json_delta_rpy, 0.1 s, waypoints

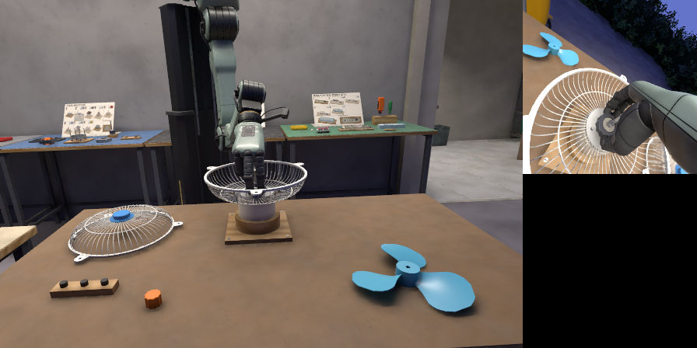R 487 -214 128, 1 0 -100, 66 -75 0, 43, tips 15 26 148, 33 86 150, 8 90 149, -14 50 69. Base. Camera 1068 -725 390, -71 64 -29, 68 73 -4

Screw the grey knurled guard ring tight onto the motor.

{"arm": {"position": {"x": -1.0, "y": -1.7, "z": 0.6}, "rotation": {"roll": 0.0, "pitch": 0.0, "yaw": -10.5}, "grip": 0.25, "thumb": {"thumb_x": 11.0, "thumb_y": 18.0, "thumb_z": -4.0}, "index": {"index_x": -4.0, "index_y": -12.0, "index_z": -3.0}, "middle": {"middle_x": -0.2, "middle_y": -6.0, "middle_z": -1.2}, "ring": {"ring_x": 0.0, "ring_y": 2.0, "ring_z": -2.0}}}
